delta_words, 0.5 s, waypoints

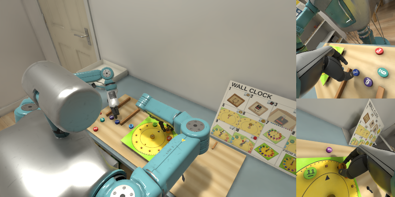R 70 730 657, 0 100 0, 100 0 7, 11, tips 15 29 124, 16 64 125, 7 45 63. L -212 720 771, 1 100 0, -35 0 94, 18, tips 15 -23 125, 16 -70 125, 6 -43 74. Base. Camera 801, -3 62 78, 100 4 0

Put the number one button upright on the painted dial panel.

R left 2 down 2 away 4 cw 1 close 11t501512497i502488496m500500499 L right 1 down 1 near 1 tipaway 0 close 1t500500500i500501500m500500500 B500500500
